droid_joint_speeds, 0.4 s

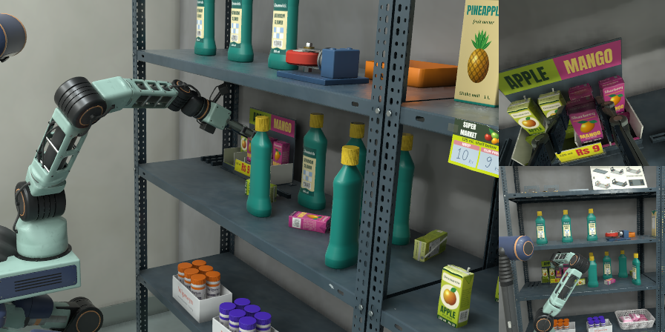R joints 85 39 105 112 -88 34 60, 643 -57 141, 88 0 -47, 1 -100 0, 45. Torso joints 42. Base. Camera -351 -1632 532, 52 82 -25, 85 -53 3

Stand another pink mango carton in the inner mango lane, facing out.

[-0.04, 0.00, -0.08, 0.02, -0.09, -0.05, 0.07, 0.69, 0.000, 0.000, 0.000, 0.000]
